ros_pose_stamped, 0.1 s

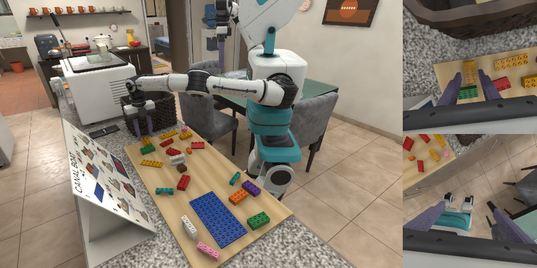R 275 -131 333, 0 0 -100, 0 -100 0, 128. L 633 160 55, 0 0 -100, -81 -58 0, 46. Base. Camera 275 1017 601, 9 -85 -52, -100 -8 -3
right_pose: {position: {x: 0.2749, y: -0.1307, z: 0.3333}, orientation: {x: -1.000, y: 0.000, z: 0.000, w: 0.000}}
right_gripper: {position: 0.1280}
left_pose: {position: {x: 0.6333, y: 0.1600, z: 0.0553}, orientation: {x: 0.889, y: -0.457, z: -0.001, w: 0.001}}
left_gripper: {position: 0.0457}
base: {forward: 0.0000, left: 0.0000, turn_left: 0.000}

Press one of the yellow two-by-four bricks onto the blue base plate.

right_pose: {position: {x: 0.2749, y: -0.1309, z: 0.3332}, orientation: {x: -1.000, y: 0.000, z: 0.000, w: 0.001}}
left_pose: {position: {x: 0.6333, y: 0.1600, z: 0.0561}, orientation: {x: 0.890, y: -0.456, z: 0.000, w: 0.001}}
base: {forward: -0.0002, left: 0.0000, turn_left: 0.000}
